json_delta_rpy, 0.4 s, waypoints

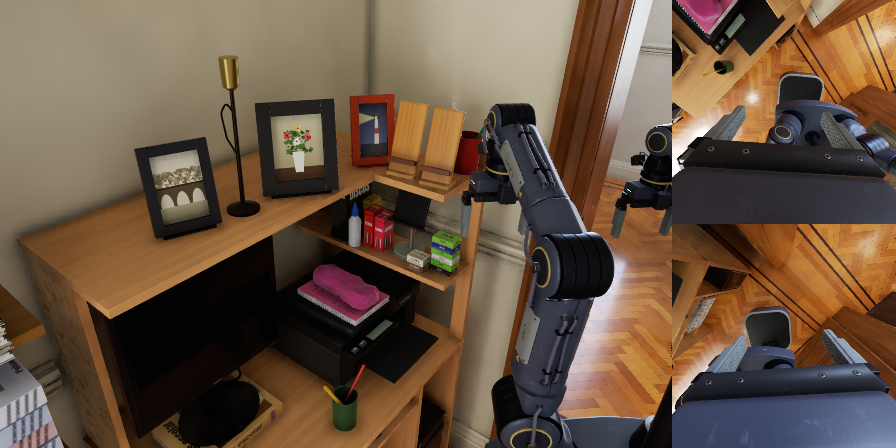R 420 -202 446, 0 0 -100, 0 -100 0, 110. L 318 201 529, 0 0 -100, 0 -100 0, 110. Camera -558 597 1034, 88 -7 -48, -9 -100 -1

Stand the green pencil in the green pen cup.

{"right": {"position": {"x": -0.8, "y": -0.2, "z": 31.2}}, "left": {"position": {"x": -0.8, "y": -0.2, "z": 31.1}}}
